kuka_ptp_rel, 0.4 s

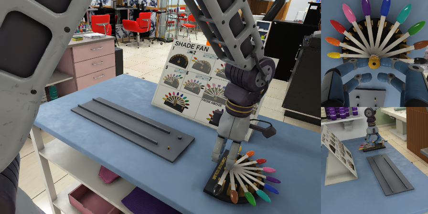R joints 30 26 110 0 44 146, 740 -260 52, 0 0 -100, -100 -6 0, 22, tips 18 -19 131, 18 18 131, -18 13 130, -18 -14 130. Torso joints 361. Base. Camera 267 -325 437, 76 45 -48, 54 -84 6

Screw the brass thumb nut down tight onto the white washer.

PTP_REL {A1 -0.23, A2 0.40, A3 -0.62, A4 -0.05, A5 0.17, A6 13.45}
GRIP(5.8)
SET_thumb({thumb_x 0.0, thumb_y 3.9, thumb_z -1.0})
SET_index({index_x 0.0, index_y -6.4, index_z -2.9})
SET_middle({middle_x 0.0, middle_y -5.0, middle_z -2.0})
SET_ring({ring_x 0.0, ring_y 5.0, ring_z -1.9})
